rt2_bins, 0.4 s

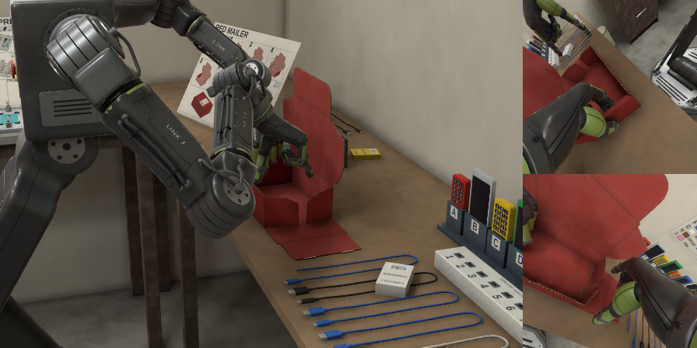R 417 -89 922, -1 -1 -100, 100 0 -1, 66, tips 15 -8 124, 15 101 125, 7 44 74, -10 40 66, -21 39 60. L 431 151 845, 0 10 -100, 7 99 10, 16, tips 15 -31 125, 24 -63 125, 6 -62 125, -10 -41 66, -21 -39 60. Base. Camera -49 -1480 1471, 27 90 -35, 96 -29 -1

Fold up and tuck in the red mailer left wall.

0 130 130 124 128 128 128 121 128 137 129 128 118 129 128 128 126 128 128 127 128 128 127 128 130 129 117 128 128 255 131 102 114 126 141 122 127 140 122 128 128 125 129 128 126 128 128 128
